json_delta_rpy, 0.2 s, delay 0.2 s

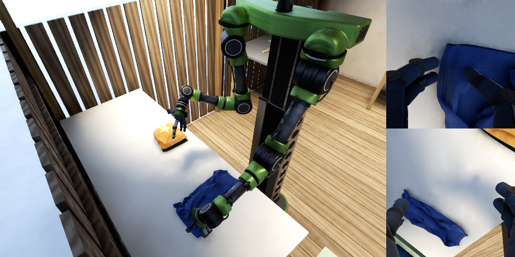R 405 -305 202, 34 21 -92, -78 -49 -40, 118, tips 0 -68 145, 12 67 146, -12 67 147. L 622 163 33, -1 0 -100, 11 -99 0, 32, tips 0 25 145, 12 -24 146, -12 -24 147. Base. Camera 919 590 1134, -43 -62 -66, -79 61 -5

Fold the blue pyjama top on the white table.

{"left": {"position": {"x": 0.2, "y": -0.1, "z": -2.3}}}
